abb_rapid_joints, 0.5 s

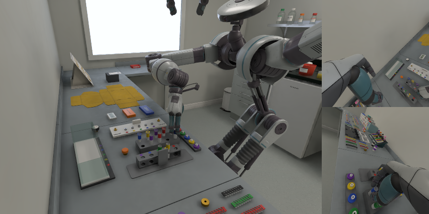R joints 107 18 -91 120 53 -61 43, 504 238 77, 2 4 -100, 41 91 4, 14, tips 21 40 153, 34 74 155, 9 75 155. L joints 39 117 26 108 113 -80 29, 534 427 583, 0 0 -100, -100 0 0, 36, tips 21 -19 153, 22 -97 154, 8 -54 93. Torso joints 427. Base. Camera 704 1020 544, -15 -90 -40, -99 16 1
T_ROB_R: MoveAbsJ [107.3,17.9,-91.0,120.3,52.9,-60.6,43.5], vmax, fine, tool0;
T_ROB_R: g_MoveTo 14.1;
T_ROB_R: Set_thumb [21.4,40.1,153.0];
T_ROB_R: Set_index [33.9,74.5,154.8];
T_ROB_R: Set_middle [9.4,74.8,154.6];
T_ROB_L: MoveAbsJ [38.9,117.5,26.2,108.3,112.7,-80.2,28.6], vmax, fine, tool0;
T_ROB_L: g_MoveTo 36.4;
T_ROB_L: Set_thumb [21.4,-18.8,153.2];
T_ROB_L: Set_index [21.7,-96.8,154.4];
T_ROB_L: Set_middle [8.3,-54.4,92.9];
Set_torso [427.2];
Set_base [0.0,0.0,0.0];

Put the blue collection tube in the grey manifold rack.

T_ROB_R: g_MoveTo 0.0;
T_ROB_R: Set_thumb [21.5,43.2,153.0];
T_ROB_R: Set_index [33.9,66.8,154.9];
T_ROB_R: Set_middle [9.0,69.6,154.5];
T_ROB_L: g_MoveTo 36.6;
T_ROB_L: Set_thumb [21.2,-18.8,153.1];
T_ROB_L: Set_index [21.7,-97.1,154.4];
T_ROB_L: Set_middle [8.3,-54.5,92.2];
